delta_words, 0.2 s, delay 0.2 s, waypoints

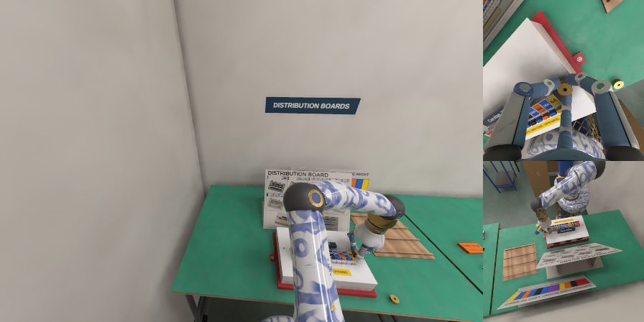R 456 632 364, -1 100 1, 33 2 -95, 17, tips 0 -14 146, 17 3 146, -12 14 146. Base. Camera 721, 0 51 86, 100 0 0

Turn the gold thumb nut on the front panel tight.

R right 0 tipnear 1 cw 11 close 14t500515492i473500486m516477486 B500500500
